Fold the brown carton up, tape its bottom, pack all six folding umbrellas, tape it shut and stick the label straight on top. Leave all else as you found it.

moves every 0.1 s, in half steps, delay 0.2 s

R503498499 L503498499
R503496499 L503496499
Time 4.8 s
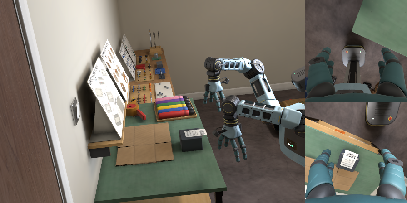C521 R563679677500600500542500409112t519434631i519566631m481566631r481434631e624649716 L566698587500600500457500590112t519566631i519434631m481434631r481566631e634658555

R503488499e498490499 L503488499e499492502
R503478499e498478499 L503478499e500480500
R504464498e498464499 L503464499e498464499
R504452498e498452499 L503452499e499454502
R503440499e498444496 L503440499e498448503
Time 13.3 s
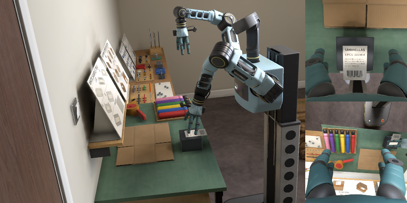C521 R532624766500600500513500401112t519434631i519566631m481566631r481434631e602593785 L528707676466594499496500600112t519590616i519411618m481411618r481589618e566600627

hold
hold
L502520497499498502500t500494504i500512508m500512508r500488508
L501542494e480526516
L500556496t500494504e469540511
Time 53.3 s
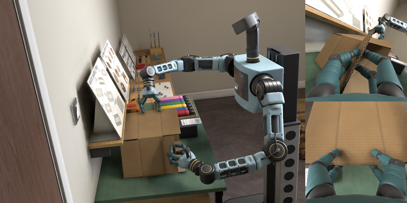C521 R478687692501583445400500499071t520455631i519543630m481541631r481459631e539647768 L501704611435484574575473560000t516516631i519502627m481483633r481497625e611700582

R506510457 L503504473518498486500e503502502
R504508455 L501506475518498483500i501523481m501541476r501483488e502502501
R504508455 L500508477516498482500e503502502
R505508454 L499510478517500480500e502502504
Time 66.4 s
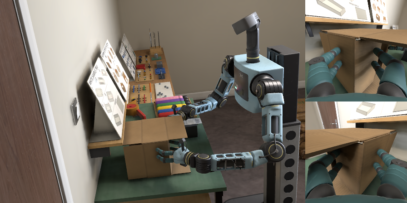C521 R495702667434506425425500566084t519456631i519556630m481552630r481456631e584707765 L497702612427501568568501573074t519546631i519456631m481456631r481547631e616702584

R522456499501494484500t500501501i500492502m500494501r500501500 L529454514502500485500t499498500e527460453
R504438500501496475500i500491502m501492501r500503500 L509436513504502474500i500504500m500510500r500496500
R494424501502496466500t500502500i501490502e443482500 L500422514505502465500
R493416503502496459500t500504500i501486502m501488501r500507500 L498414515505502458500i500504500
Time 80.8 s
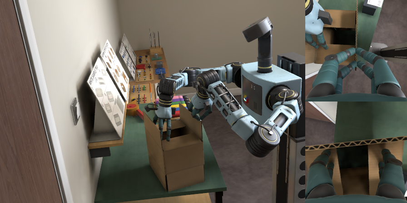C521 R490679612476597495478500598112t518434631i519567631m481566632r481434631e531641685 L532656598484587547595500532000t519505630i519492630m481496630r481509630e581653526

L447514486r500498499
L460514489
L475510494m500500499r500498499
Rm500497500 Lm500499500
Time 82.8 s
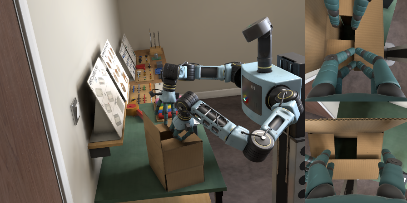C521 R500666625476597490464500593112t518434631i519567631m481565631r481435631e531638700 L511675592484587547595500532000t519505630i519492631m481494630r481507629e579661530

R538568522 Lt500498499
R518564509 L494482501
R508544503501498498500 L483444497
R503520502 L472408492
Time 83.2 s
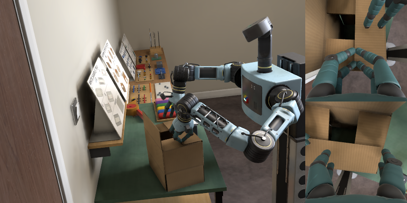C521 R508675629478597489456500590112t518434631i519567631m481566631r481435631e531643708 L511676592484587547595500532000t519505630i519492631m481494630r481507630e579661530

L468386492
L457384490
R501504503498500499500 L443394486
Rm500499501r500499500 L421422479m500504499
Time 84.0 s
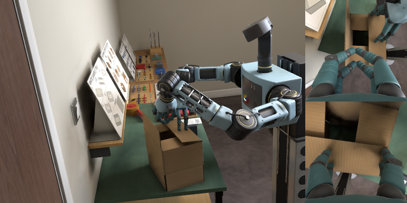C521 R508677629478597490456499590112t518434631i519567631m481567631r481434631e531644708 L491650586485587548595499532000t519505630i519492631m481495631r481508630e564641545

L494500499
hold
Rm500498501
hold
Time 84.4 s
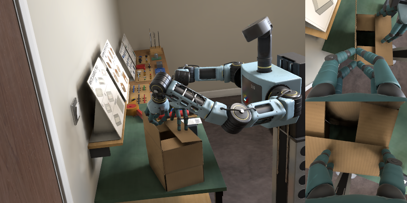C521 R508677629478597490456499590112t518434631i519567631m481567631r481433631e531644708 L488650585484587547595500532000t519505630i519492630m481495630r481508630e563640548

Rr500501500 Li500503499
L500508500
L497524498
L495534497
L497532498
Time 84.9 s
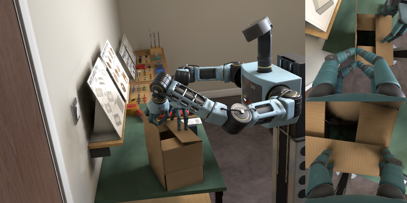C521 R508677629478597490456499590112t518434631i519567631m481567631r481434631e531644708 L488651585484587547595500532000t519505630i519492630m481495630r481508630e563640547

Rm500497501 L503520502
L513510506r500497499
L527506510t500497500
L544508513m500502499r500498499e522522464
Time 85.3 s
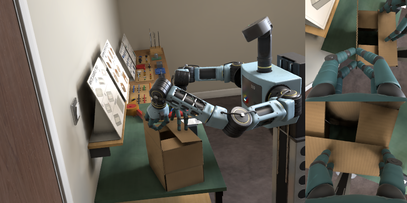C521 R508677629478597490456499590112t518434631i519567631m481566631r481434631e531644708 L488656584484587547595500533000t519505630i519492630m481496630r481508630e564643546

L556516516t500497499r500499499
L566526520t500498499m500502499
L567538518t500498499
L562550518
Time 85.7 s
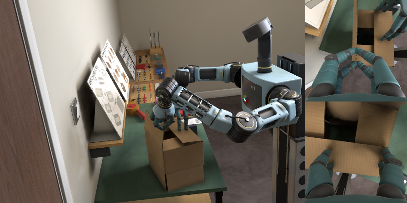C521 R508677629478597490456499590112t518434631i519567631m481565631r481434631e531644708 L496658587482587547594502533000t519505631i519492631m481495630r481508630e568647540

L555560513
L549566512
Rm500499500 L539572510m500503499
L529578506
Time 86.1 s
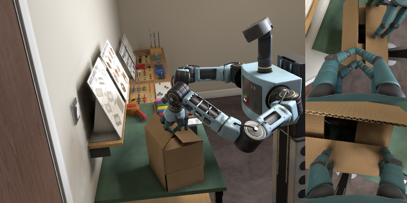C521 R508677629478597490456499590112t518434631i519567631m481565631r481434631e531644708 L505667589483587547595501533000t519505631i519492631m481495630r481510630e574655533

L518568504
L511544502r500495499
Rm500499501 L506522501t500499499
Lr500497499
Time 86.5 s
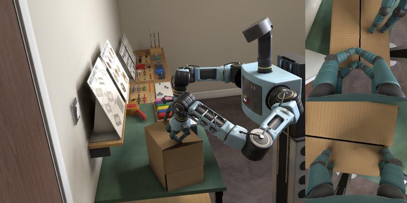C521 R508678629478597490456499590112t518434631i519567631m481565631r481434631e531644708 L508675590483587547595501533000t519505631i519492631m481496629r481508630e578661531

Lr500498499
Rm500501500 Lt500498499
R502496501t500506500i500494500m500495500r500507500 L500502500t500499499m500501499r500499499
R502480501t500513500i500487499m500489499r500513500 L492488497t500508501i500494500m500491502r500508501
R502458501t500512500i500489499r500512500 L484470495t500523502i500478501m500473503r500524502
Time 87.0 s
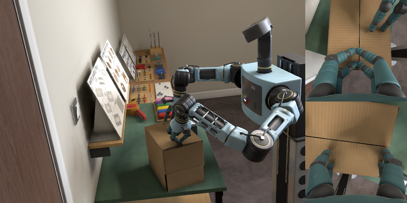C521 R508678629478597489456500590112t518435631i519565632m481565632r481436631e531644708 L508676590483587547595501532000t519505630i519492631m481496629r481508630e578661531

R502442501t500512500i500490499m500490499r500511500 L478456493t500532501i500468501m500463503r500534502
R502436501t500512500i500488500m500489500r500511500 L478448493i500473500m500466501r500532501
R502432501t500501500i500498500m500498500r500501500 L482432496t500516499m500481499r500527499
R503426499t500507500i500488501m500488501r500511500e504452490 L487416499m500492499r500518498
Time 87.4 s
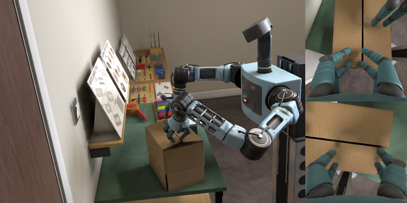C521 R508671629478597489456500590087t518449631i519553631m481553631r481448631e531641707 L506671589484587547595500532045t519531632i519470632m481470632r481528631e575658533

R503416499t500516499i500475499m500475499r500525498e508434491 L493400500m500498499r500504499
R502414501t500526497i500462494m500462494r500538494e511430490 L499398502t500501500i500499500m500501500r500496500
R503434502t500522496i500467492m500467492r500532492e510446495 L502424501r500494501
Rt500489501i500515500m500514500r500485501 L503456502t500499500m500501500r500495501
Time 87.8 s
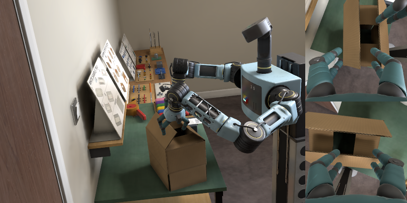C521 R508659629479597489456500590055t518463631i519535632m481535632r481466631e532632705 L503658589484587547595500532066t519541631i519459631m481458631r481547630e571650536

Ri500526503
Li500501500r500498500
Lm500501500
R502498501 Lr500499500
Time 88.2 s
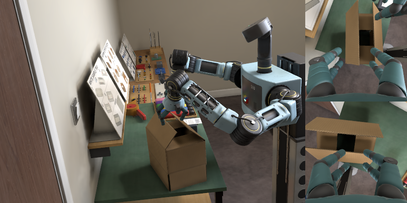C521 R508653629479597489456500590059t518460631i519536631m481535631r481465631e533628705 L503651589484587547595500532065t519540631i519459631m481459631r481541631e569647537

B499498501
B497492503
B494483506
B491474509
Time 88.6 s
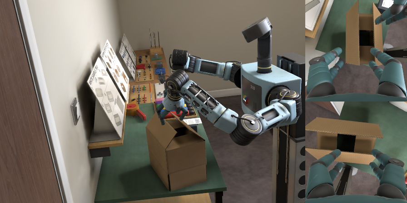C521 R508653629479597489455500589069t518457631i519543631m481542631r481458631e533628706 L503651589484587547594500533064t519540631i519460631m481459631r481541631e570647538

B488465512
B485457515
B483450518
B481445520
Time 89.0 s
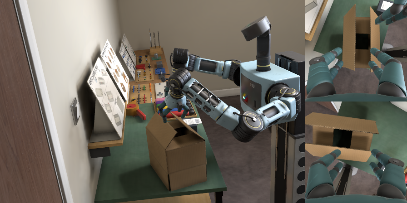C521 R510653638479597489453500588069t518457631i519543631m481542631r481458631e533628717 L506651598482587547594500535064t519540631i519460631m481459631r481540631e575647551

B480440521
L501500503 B479435523
B478432524
B477431524
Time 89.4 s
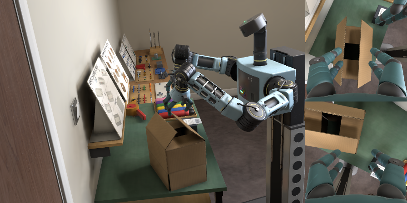C521 R513653656479597487448500585069t518457631i519543631m481542631r481458631e531628737 L512651615480587546591500541064t519540631i519460631m481459631r481540631e583647574

B477432524
B477433524
B478435523
B480439521
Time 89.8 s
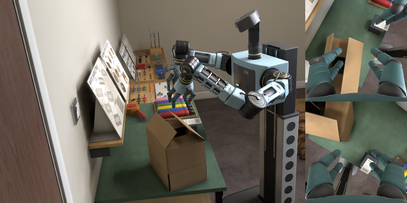C521 R515653678480597486442500581069t518457631i519543631m481542631r481458631e527628760 L517651638476587544588500547064t519540631i519460631m481459631r481540631e591647600

B481444520
B483450518
B485457515
B488465512
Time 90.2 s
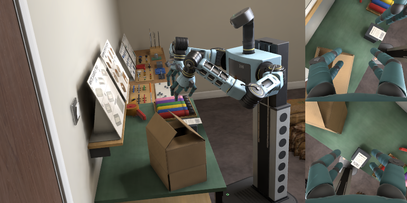C521 R516653700482597484437500577069t518457631i519543631m481542631r481458631e523628778 L520651659474587542585500553064t519540631i519460631m481459631r481540631e596647623

B491474509
B494483506
B497492503
hold
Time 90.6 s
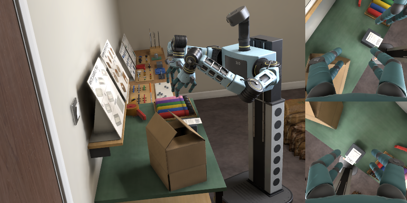C521 R515653708482597484435500576069t518457631i519543631m481542631r481458631e521628788 L521650668472587541583500555064t519540631i519460631m481459631r481540631e598647635

hold
hold
hold
hold
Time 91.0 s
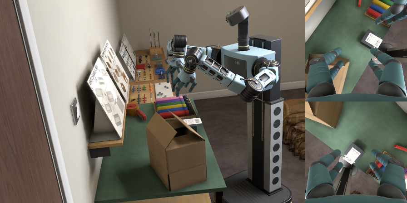C521 R516653708482597484434500575069t518457631i519543631m481542631r481458631e521628788 L521651668472587541583500555064t519540631i519460631m481459631r481540631e598647635

R492500505490476524500t500504500i500494500m500495500r500504500 L495498511492518509500
R480504506481452549500 L489498517483536520500
R469508511476432568500t500504500m500495500r500504500 L482496524476550527500
R461512521478426576500t500505500i500496500m500496500r500505500 L481494531475554529500
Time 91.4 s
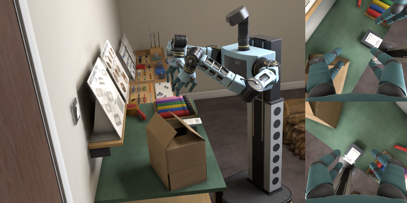C521 R515653708477595480430498571065t518459631i519541631m481541631r481459631e520629792 L521651668472587541586503552064t519540631i519460631m481459631r481540631e598647636

R454520528485424580500t500502500i500496500m500496500r500503500 L479494534475556529500
R447528535490426584500t500509499i500486499m500486499r500513499e517548628 L479496534474556531500
R441538546498430586500t500503500i500495500m500495500r500505500 L477496533475556532500
R434544556506432589500t501500500i500502500m500502500r500499500 L479496534475556532500
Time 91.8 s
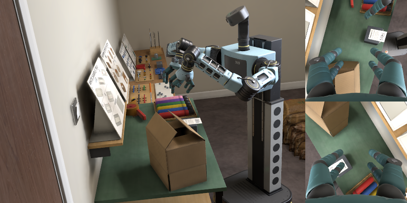C521 R506656711451573453413465535052t518465631i519533631m481533631r481465631e520636810 L517650674470588537595526517064t519540631i519460631m481460631r481540631e594645638

R430554567515438589500t500497500r500496500 L478496536475556532500
R426562577523442592500 L477496537474556531500
R424568584532446593500 L477496537474556531500
R423572589537450592500 L477496537474556531500
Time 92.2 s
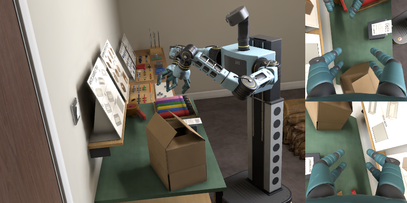C521 R495662719441551437430428507052t519465631i519534631m481534631r481466631e528644832 L513650678466587535590541486064t519540631i519460631m481460631r481540631e592645641

R427572591544454591500 L477496537474554531500
R428574592548456589500 L477496537476556530500
R433572592554456588500 L475498536476556530500
R436572592559454584500 L474498538476556530500
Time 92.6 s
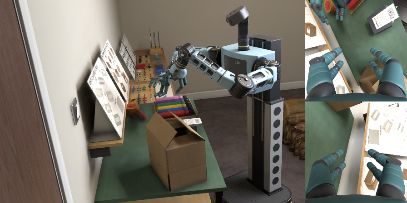C521 R482673733438534429478406475054t518465631i519535631m481535631r481465631e540648846 L508649685462586533573550453064t519540631i519460631m481460631r481540631e589644644

R439570589561452580500 L474498538475556532500e488490519
R443566587562450579500e511498509 L476496539475556532500e487492518
R447562585564448575500 L478496536475554532500
R452564581566446572500 L478498536474554531500
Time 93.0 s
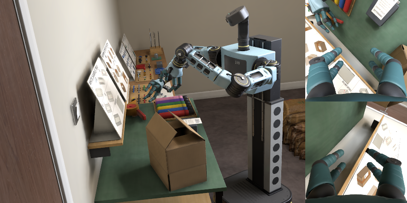C521 R471685748443529423532421447054t518465631i519535631m481535631r481465631e546648851 L504649691459584535544552427064t519540631i519460631m481460631r481540631e586643647

R456564578570442565500 L478498536474556531500
R459558573571438561500 L478498536474556531500
R465550568570434553500 L478498536475556532500
R469544561572432547500 L479498534475556532500
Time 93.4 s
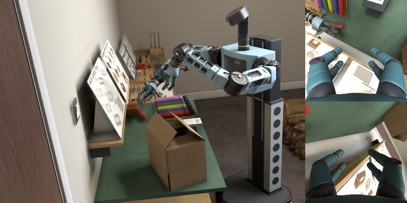C521 R463695761455537419575465443054t518465631i519535631m481535631r481465631e545649850 L499648697456582536509544411064t519540631i519460631m481460631r481540631e583643651

R472538556573428541500 L480498532475556532500
R474536552575426535500 L479498529475556532500
R478534550576424529500 L479498529475556532500
R480536551576424522500 L480498528475556532500
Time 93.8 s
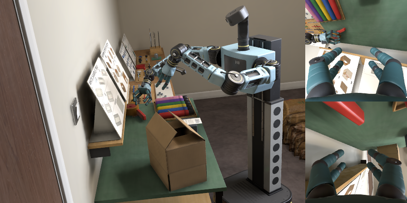C521 R458704772474560424596507473054t518465631i519535631m481535631r481465631e538649844 L495648703453579539473529408064t519540631i519460631m481460631r481540631e581643654

R482542562570430516500 L482498529474556531500
R484548570561438512500 L484498525476552530500
R491538556541458507500 L489498517483536520500
L496498510491520511500
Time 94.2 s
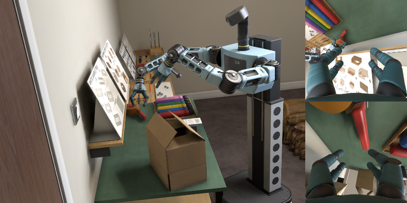C521 R454712784494587450594521526054t518465631i519535631m481535631r481465631e529648834 L491648709453577543438507422064t519540631i519460631m481460631r481540631e579642658

R502506508
hold
hold
hold
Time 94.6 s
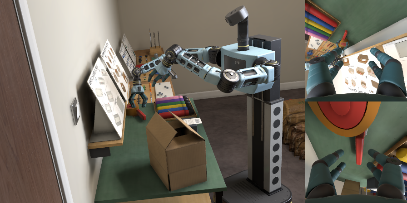C521 R453715788498591458591519537054t518465631i519535631m481535631r481465631e528648831 L490648710454577544431501427064t519540631i519460631m481460631r481540631e578642660

hold
hold
R503496495 L507500497
hold
hold
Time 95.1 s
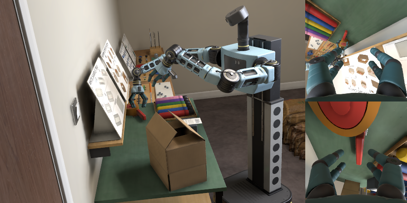C521 R453715788497591458591519537054t518465631i519535631m481535631r481465631e528648831 L490648710454577544432501427064t519540631i519460631m481460631r481540631e578642660

R504498498 L504498498
hold
hold
hold
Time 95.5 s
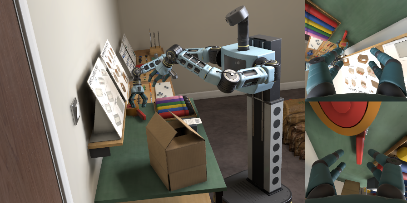C521 R453715788497591458591519536054t518465631i519535631m481535631r481465631e527648830 L490648710453577544432501427064t519540631i519460631m481460631r481540631e578642659

R506526499t500505500i500495500m500495500r500505500
R506554499502498501500
R506568499t500505500i500495500m500495500r500505500
R503562499t500505500i500495500m500495500r500505500
R503540499t500503500
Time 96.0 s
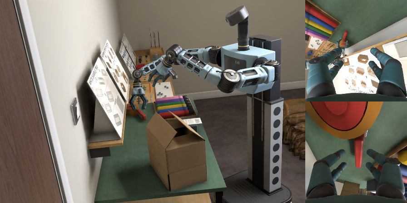C521 R454723788498591459591519537044t518470631i519530631m481531631r481470631e527651829 L490648709453577544432501427064t519540631i519460631m481460631r481540631e578642659

Rt500509498i500487497m500486497r500514497
Rt500503499i500496499m500496499r500505499
Rt500499500i500501500m500501500r500499500
hold
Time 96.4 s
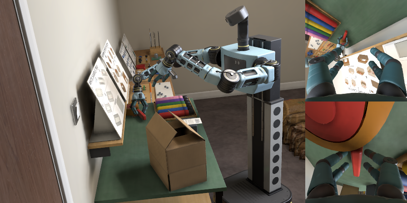C521 R454727788498591459591519538030t518476630i519522630m481522629r481478630e526653827 L490648710453577544432501427064t519540631i519460631m481460631r481540631e578642659

Ri500504501m500504501
Rt500504501i500497501m500497501r500504501
Rt500504501r500504501
Rt500504500r500505500
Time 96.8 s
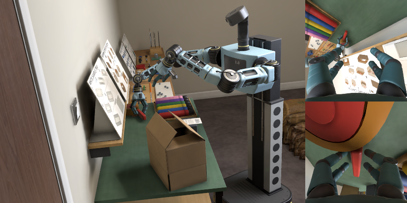C521 R454727788498591459591519537034t518475631i519525631m481525631r481476631e526653827 L490648710453577544432501427064t519540631i519460631m481460631r481540631e578642659

Rt500505500i500495500m500495500r500505500
Rt500506500i500495500m500495500r500506500
Ri500495500m500495500r500505500
Rt500505500i500501500m500495500r500505500
